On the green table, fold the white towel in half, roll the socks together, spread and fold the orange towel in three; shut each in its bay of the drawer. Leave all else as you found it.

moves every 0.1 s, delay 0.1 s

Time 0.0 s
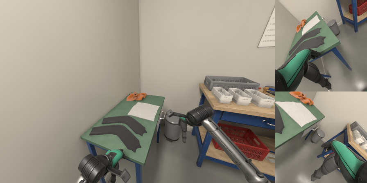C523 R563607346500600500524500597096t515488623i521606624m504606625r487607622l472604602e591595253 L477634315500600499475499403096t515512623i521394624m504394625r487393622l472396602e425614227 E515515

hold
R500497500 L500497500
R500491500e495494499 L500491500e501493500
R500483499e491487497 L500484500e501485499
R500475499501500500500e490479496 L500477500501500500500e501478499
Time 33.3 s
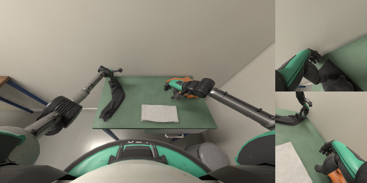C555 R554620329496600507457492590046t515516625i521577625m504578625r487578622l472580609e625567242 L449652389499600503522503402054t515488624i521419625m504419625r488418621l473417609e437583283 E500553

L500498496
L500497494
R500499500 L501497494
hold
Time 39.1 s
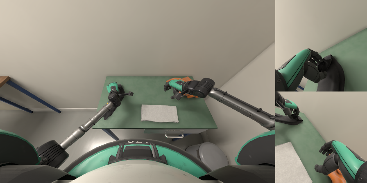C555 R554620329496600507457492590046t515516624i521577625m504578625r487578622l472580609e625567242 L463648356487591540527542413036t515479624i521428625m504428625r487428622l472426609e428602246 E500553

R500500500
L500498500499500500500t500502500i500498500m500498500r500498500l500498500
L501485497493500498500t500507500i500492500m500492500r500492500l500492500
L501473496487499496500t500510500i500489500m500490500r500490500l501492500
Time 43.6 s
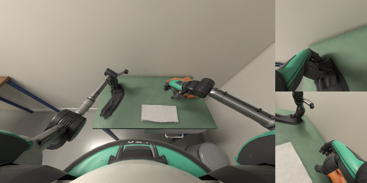C555 R554620329496600507457492590046t515516624i521577625m504578625r487578622l472580609e625567242 L460653370506599488543486411020t515473625i521437626m504438625r488436621l472436609e440592274 E500553

L500502499t500492499i500506500m500506500r500504500l500505500
L500503499t500496499i500507500m500506500r500504500l500505500
Li500508499m500506499r500504500l500505500
Li500508499m500507499r500504500l501505500
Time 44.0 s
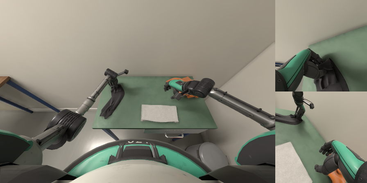C555 R554620329496600507457492590046t515516625i521577625m504578625r487578622l472580609e625567242 L460654370506599488543487411013t515471625i521442626m504443626r488441621l472442609e439592274 E500553

Li500508499m500507499r500505500l501505500
L500503500i500507498m500506499r500505500l500505500
Lt500493499i500504499m500502499r500505500l500504500
Lt500486497i500505498m500503498r500507500
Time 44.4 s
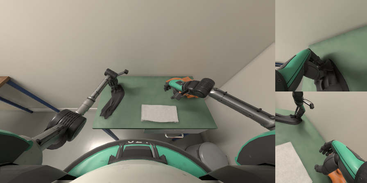C555 R554620329496600507457492590046t515516625i521577625m504578625r487578622l472580609e625567242 L460654370506599488543487411010t515474626i521449626m504448626r488446622l472449609e440592274 E500553

Lt501480495i499507498m501504498
L500504498t501477493i499510496m501506497
Lt501478494
hold
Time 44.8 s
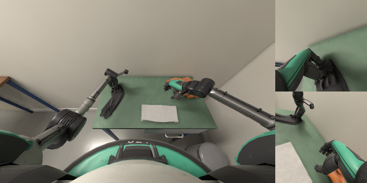C555 R554620329496600507457492590046t515516624i521577625m504578625r487578622l472580609e625567242 L460654370506599488543487411008t515472625i521448626m504448626r487452622l472451609e440592274 E500553

hold
L501487493506503503500
L502475485513507506500
L504473478516510506500
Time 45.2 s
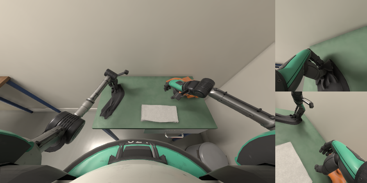C555 R554621329496600507457492590046t515516624i521577625m504578625r487578622l472580609e625567242 L460650368503600493540493409007t516471625i522448626m504448626r487452622l472451609e438593271 E500553

L504478475514511505500
L505485473513513504500
L505492472512515503500
L505499471512516502500
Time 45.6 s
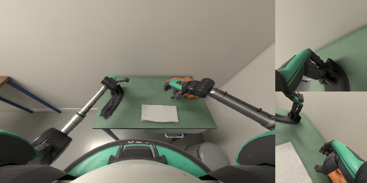C555 R554620329496600507457492590046t515516624i521577625m504578625r487578622l472580609e625567242 L462642359496599514524514404006t516470625i522448626m504448626r487452622l472451609e428598257 E500553

L504503470512517502500
L504507469511517501500
L504509469511516500500
L504511470511516499500
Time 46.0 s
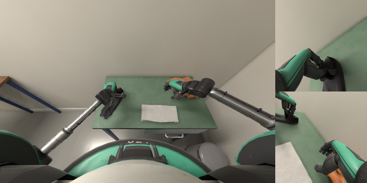C555 R554620329496600507457492590046t515516625i521577625m504578625r487578622l472580609e625567242 L463644348499595530501530405006t517470625i522448626m504448626r487452622l472451609e417598242 E500553

L504511472511515499500e482491470
L502508482507510500500t499488496i499504498m500499499r500494501l499494501e489494482
Lt498500499i499490500m499488500r500487501l498486501
Lt498509499i499483500m500482499r499478500l499480501
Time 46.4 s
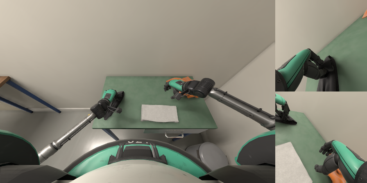C555 R554620329496600507457492590046t515516624i521577625m504578625r487578622l472580609e625567242 L465647339506591542485542410007t517469625i522446626m504446626r487449622l472448610e410595230 E500553

Lt498511500i499483500m500484499r500484500l501480499
Lt499510500i499486499m500489500r501492499l502488499
Lt500504500i500495499m500495500r501494499l501494499
Lt500501500m500499500
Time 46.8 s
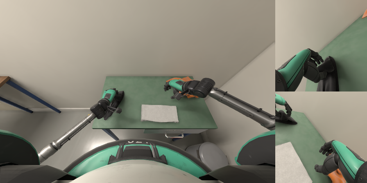C555 R554620329496600507457492590046t515516625i521577625m504578625r487578622l472580609e625567242 L465647339506591541485542410036t515479624i521427626m504428625r488431622l472427610e410595230 E500553

hold
Lt500499500
L500497500499501500500t500502500i500498500m500497500r500497500l500497500
L501485498494503501500t500508500i500492500m500492500r500492500l501492500
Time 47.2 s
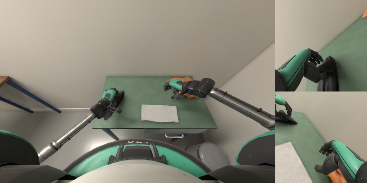C555 R554620329496600507457492590046t515516624i521577625m504578625r487578622l472580609e625567242 L465647339506591541485542410036t515479624i521427625m504428625r488427621l472426609e410594230 E500553

L501473496487504502500t500510500i500490500m500489500r500490500l500490500
L500473502483503503500t500508500i500492500m500492500r500492500l500492500
L499481511482502503500
L498491522482500504500
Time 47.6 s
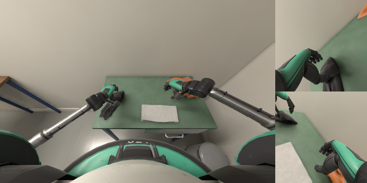C555 R554620329496600508457492590046t515516625i521577625m504578625r487578622l472580609e625567242 L465638339505597525481525405056t515489624i521418625m504417625r488417621l472415609e402588239 E500553

L497497529482498504500
L497499533482497503500
L497499532483497503500
L499499520489498502500
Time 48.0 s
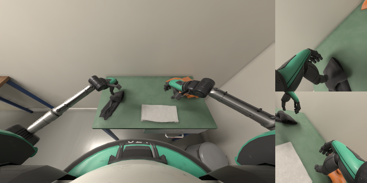C555 R554620329496600507457492590046t515516624i521577625m504578625r487578622l472580609e625567242 L463637350500600499483499402057t515489624i521417625m504417625r488416621l472414610e406586257 E500553

L500498507
hold
hold
hold
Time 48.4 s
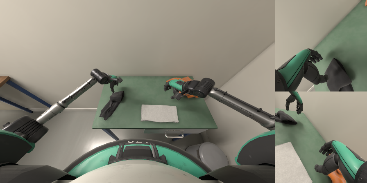C555 R554620329496600507457492590046t515516624i521577625m504578625r487578622l472580609e625567242 L463637353498600492484492402057t515489624i521417625m504417625r488416621l472414610e410585264 E500553

hold
L502508501499493500500t500502500i500498500m500498500r500498500l500498500
L503515500498485500500
L504519499497481500500t500502500
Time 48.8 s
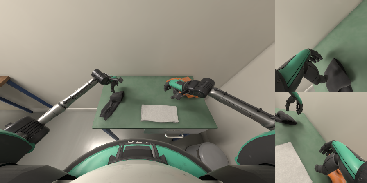C555 R554620329496600507457492590046t515516624i521577625m504578625r487578622l472580609e625567242 L464639353499600491490491401059t515490624i521416625m504416625r488415621l472413610e411586264 E500553

L504518500498480500500
L504519500498480499500
L504517499498482499500
L502511499498489500500
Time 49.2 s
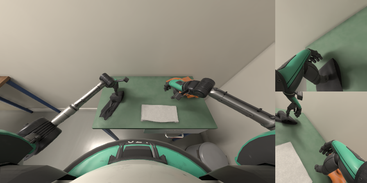C555 R554620329496600507457492590046t515516625i521577625m504578625r487578622l472580609e625567242 L465647353503599488518488402061t515491624i521415625m504415625r488414621l472412610e419591264 E500553

L501504500
hold
L500499500
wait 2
L500501500
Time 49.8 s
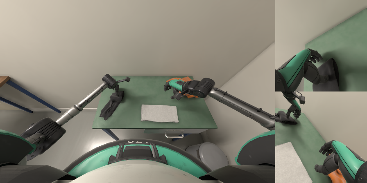C555 R554620329496600507457492590046t515516624i521577625m504578625r487578622l472580609e625567242 L466649352503599487524486404061t515491624i521415625m504415625r488414621l472412610e422592265 E500553

L500504500
L500507500
L500508500
L500507500t500495500i500505500m500505500r500505500l500504500
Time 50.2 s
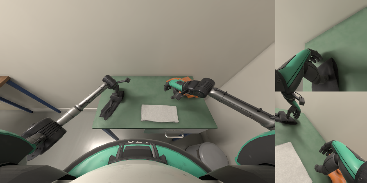C555 R554620329496600507457492590046t515516625i521577625m504578625r487578622l472580609e625567242 L466651352503599487524486404061t515491624i521415625m504415625r488414621l472412610e422592264 E500553

hold
Lt500495500i500505500m500505500r500505500l500504500
Lt500496500i500505500m500505500r500505500l500503499
Lt500496500i500505500m500505500r500505500l500503500
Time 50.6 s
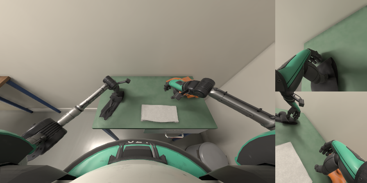C555 R554620329496600507457492590046t515516624i521577625m504578625r487578622l472580609e625567242 L466652352503599487524486404052t515487624i521420625m504420625r488420621l472417610e423593264 E500553

Lt500496500i500505500m500505500r500505500l500504500
Lt500496500i500505500m500505500r500505500l500505500
Lt500496500i500505500m500505500r500505500
Lt500496500i500505500m500505500r500505500l500504500
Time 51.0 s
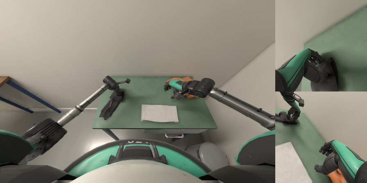C555 R554620329496600507457492590046t515516624i521577625m504578625r487578622l472580609e625567242 L466652352503599487524486404041t515483624i521427625m504427625r488426622l472423609e423593264 E500553

Lt500495500i500505500m500505500r500505500l500505500
Lt500495500i500505500m500505500r500505500l500505500
L500501500t500495500i500505500m500505500r500505500l500505500
L500502500t500495500i500505500m500505500r500505500l500505500
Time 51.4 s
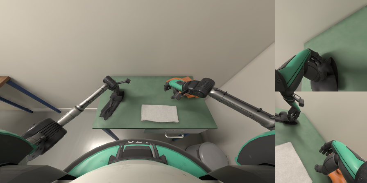C555 R554620329496600507457492590046t515516624i521577625m504578625r487578622l472580609e625567242 L466652352503599487524486404030t515478625i521433626m504433625r488432622l472428609e423593264 E500553

L500503500t500495500i500505500m500505500r500505500l500505500
L500503500t500495500i500506500m500505500r500505500l500505500
L500503500t499494500i500506500m500505500r500505500l501505500
L500503500t499494500i500506500m500505500r500505500l501506500
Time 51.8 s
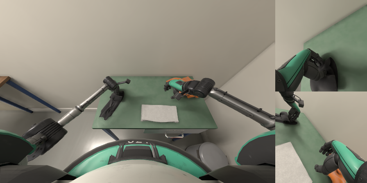C555 R554620329496600507457492590046t515516624i521577625m504578625r487578622l472580609e625567242 L466653353503599487524486404018t516473625i521439626m504439625r488438622l472434609e423593264 E500553

Lt500494500i500506500m500505500r500505500l500505500
L500502499t500494500i500506500m500505500r500505500l500505500
Lt500493500i500507500m500505500r500505500l500505500
L500502500t500493500i500507499m500506500r500505500l500505500
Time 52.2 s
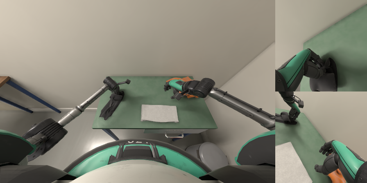C555 R554620329496600507457492590046t515516624i521577625m504578625r487578622l472580609e625567242 L466654353503599487524486404007t515468625i521446626m504444626r488445622l472441609e423593264 E500553

L500503500t500492499i500507498m500506499r500505500l500505500
Lt500491499m500507499r500505500l500505500
Lt501492498m500502499r500505500l500506500
Lt501486496i499506498m500503498
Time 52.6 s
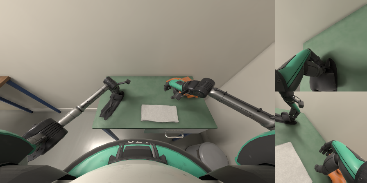C555 R554620329496600507457492590046t515516625i521577625m504578625r487578622l472580609e625567242 L466654353503599487524487404000t514465626i522450625m504449626r488451622l472447609e423593264 E500553

Lt502480493i499510496m501505497
Lt502479493
Lt502480493i498510496
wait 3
L498487493506503501500i499511496
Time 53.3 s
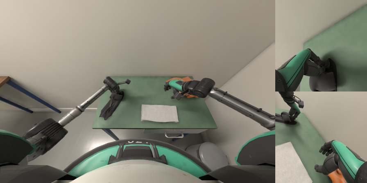C555 R554620329496600507457492590046t515516624i521577625m504578625r487578622l472580609e625567242 L466654353503599487524487404000t514463625i521450626m504449626r488453622l472451609e423593264 E500553

L496474486513507503500
L494470480516510503500
L494475477514511502500
L493482475512513501500
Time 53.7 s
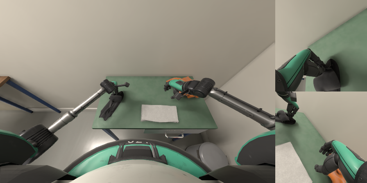C555 R554620329496600507457492590046t515516624i521577625m504578625r487578622l472580609e625567242 L465646348500600501517501401000t514463625i521450625m505449626r488453622l472451609e415592257 E500553

L493489475511515500500
L492495474511517500500
L492498474510517500500
L492502473510516499500
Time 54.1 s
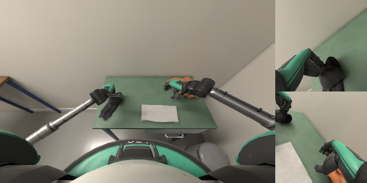C555 R554620329496600507457492590046t515516624i521577625m504578625r487578622l472580609e625567242 L462640339501598518496518402000t514463625i521450625m505450626r488453622l472451609e402587245 E500553

L491505473509516497500
L491508473509516497500
L491509473509516497500
L492510473509516497500
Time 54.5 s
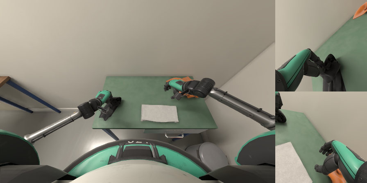C555 R554620329496600507457492590046t515516624i521577625m504578625r487578622l472580609e625567242 L458642328509595530475531408000t514463625i521450625m505450626r488453622l472451609e392577233 E500553

L492510475508515497500i499510496r500499500
L494507484505510498500t502489496i500503499m499498499r499493501l499494501
L497503493t502504499i501487502m499488500r499485501l498485501
Lt501515499i500480501m500484500r499474502l500478500
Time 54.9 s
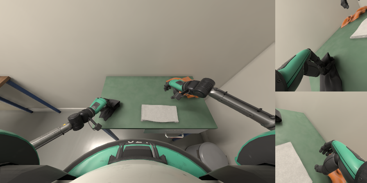C555 R554620329496600507457492590046t515516625i521577625m504578625r487578622l472580609e625567242 L456645319519591537459542419000t514463625i521450625m504449625r487452622l472450610e390574222 E500553

Lt502518499i500479499m500482500r500484499
L500500501t500514500i500485499m500488500r501492498l501492499
Lt500505500i500493498r501496498l501494499
hold
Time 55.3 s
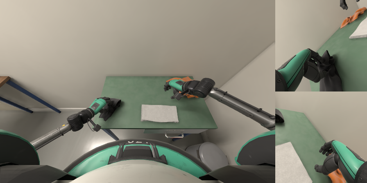C555 R554620329496600507457492590046t515516624i521577625m504578625r487578622l472580609e625567242 L456645319519591537458542419033t515478624i521430626m504430625r487431622l472429610e390574222 E500553

Li500500499l501497500
hold
L500497500500501501500t500503500i500497500m500497500r500497500l500497500
L501485497495503503500t500508500i500492500m500492500r500492500l500493500
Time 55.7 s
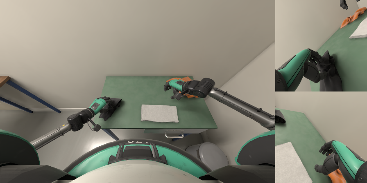C555 R554620329496600507457492590046t515516624i521577625m504578625r487578622l472580609e625567242 L456645319519591537458542419036t515479624i521428625m504428625r487427621l473425609e390574222 E500553

L500474496489505506500t500513500i500487500m500487500r500487500l500487500
L499475502486504508500t500512500i500488500m500488500r500488500l500488500
L500482509485502508500
L505489519485499508500
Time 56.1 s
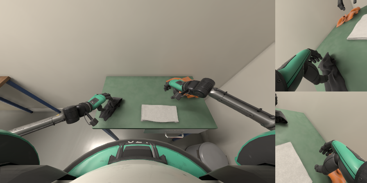C555 R554620329496600507457492590046t515516624i521577625m504578625r487578622l472580609e625567242 L456637319513596523452526417062t515491624i521414625m504414625r487414621l472411609e382559235 E500553

L509495528485498509500
L512499534484497509500
L513499536484497508500
L510499526488498506500
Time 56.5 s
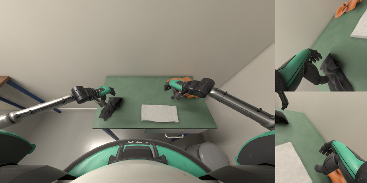C555 R554620329496600508457492590046t515516624i521577625m504578625r487578622l472580609e625567242 L459636330500600501453501412065t515493624i521413625m504413625r487412621l473411609e386563250 E500553

L505499512
hold
hold
hold
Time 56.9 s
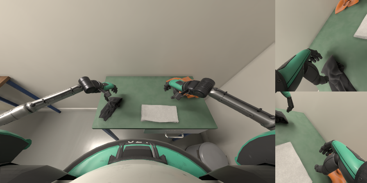C555 R554620329496600507457492590046t515516624i521577625m504578625r487578622l472580609e625567242 L460635334496600493454493412065t515493624i521413625m504413625r487412621l473411609e391568258 E500553

hold
L501504504499494500500
L502508506498488500500
L503510507498485501500
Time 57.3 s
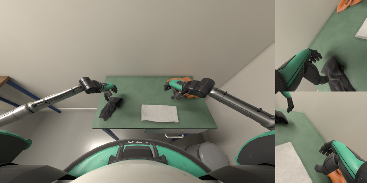C555 R554620329496600507457492590046t515516624i521577625m504578625r487578622l472580609e625567242 L460636335497600493459492409065t515493624i521413625m504413625r487412621l473411609e392568258 E500553

L503509508498484501500
L503509507497485501500
L502511507497486501500
L502516505498489501500
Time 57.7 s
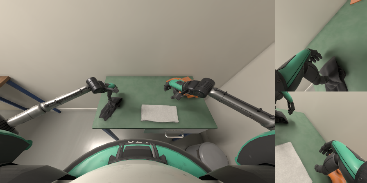C555 R554620329496600507457492590046t515516625i521577625m504578625r487578622l472580609e625567242 L462641338498599488479487403065t515493624i521413625m504413625r487412621l473411609e397574261 E500553

L502519503499493500500
L501514501
hold
L500500500
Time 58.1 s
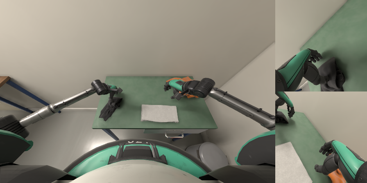C555 R554620329496600507457492590046t515516624i521577625m504578625r487578622l472580609e625567242 L462647339499599486488486402065t515493624i521413625m504413625r487412621l473411609e401578262 E500553

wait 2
L500501500
L500504500
L500507500
L500508500
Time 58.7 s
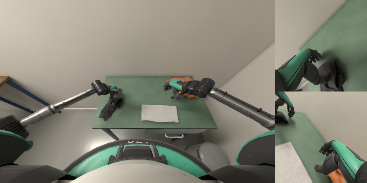C555 R554620329496600507457492590046t515516624i521577625m504578625r487578622l472580609e625567242 L462648339499599486488486402065t515493624i521413625m504413625r487412621l473411609e401578262 E500553

L500507500t500494500i500506500m500504500r500505500l500502500
Lm500505500l500503500
Lt500494500i500506500m500505500r500505500l500502500
Lt500495500i500506500m500505500r500505500l499499499
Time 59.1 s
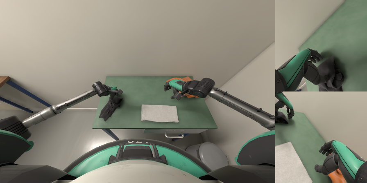C555 R554620329496600507457492590046t515516624i521577625m504578625r487578622l472580609e625567242 L462650339499599486488486402058t515490624i521417625m504416625r487416621l473416610e402579262 E500553

Lt500496500m500505500r500505500l499497498
Lt500496500i500505500m500505500r500505500l499496498
Lt500496500i500505500m500505500r500505500l499492498
Lt500496500m500505500r500505500
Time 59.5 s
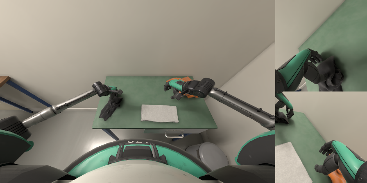C555 R554620329496600507457492590046t515516624i521577625m504578625r487578622l472580609e625567242 L462650339499599486488486402048t515485624i521423625m504422625r487421621l473418611e402579262 E500553

Lt500496500i500504500m500505500r500505500
Lt500496500i500504500m500505500r500505500
L500501500t500496500i500504500m500505500r500505500
L500502500t500496500i500504500m500505500r500505500
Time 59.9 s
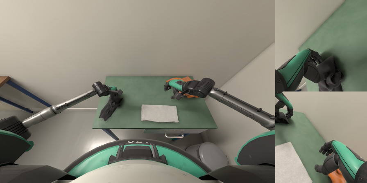C555 R554620329496600507457492590046t515516624i521577625m504578625r487578622l472580609e625567242 L462650339499599486488486402038t515482624i521428625m504428625r488428621l472410609e402579262 E500553

L500503500t500496500i500504500m500505500r500505500
L500503500t500496500i500504500m500505500r500505500
L500503500t500495500i500504500m500505500r500505500
L500504500t500495500i500504500m500505500r500505500
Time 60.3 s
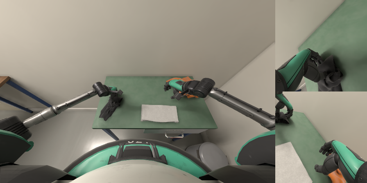C555 R554620329496600507457492590046t515516624i521577625m504578625r487578622l472580609e625567242 L462651339499599486488486402029t515478625i521433625m504434625r488434621l472410609e402580262 E500553

Lt500495500i500504500m500505500r500505500
Lt500494500i500504501m500505500r500505500
L500502500t500493499i500504500m500506499r500505500
Lt500492499i500505500m500506500r500505500
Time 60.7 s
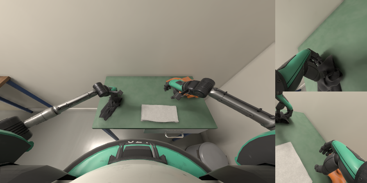C555 R554620329496600507457492590046t515516625i521577625m504578625r487578622l472580609e625567242 L462652339499599486488486402022t515476625i521438625m504440626r488440622l472410609e403580262 E500553

Lt500497499i500507499m500506499r500505500
L500503500i500506500m500506500r500505500
Li500506499m500506499r500505500
Li500506500m500506500r500505500
